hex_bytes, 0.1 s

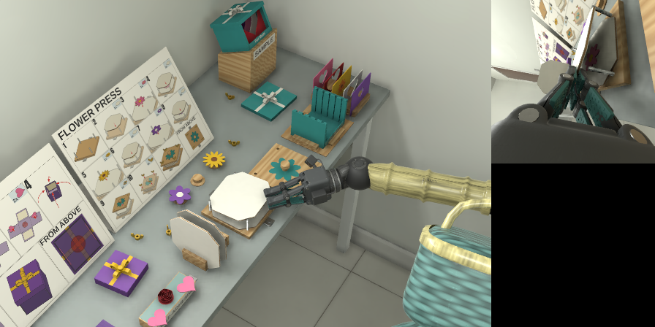R 67 1281 1116, -96 15 -23, 15 99 2, 3. Base. Camera 2143, 0 72 69, 100 0 0

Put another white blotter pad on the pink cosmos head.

7FD83D809800800800FF3800800800
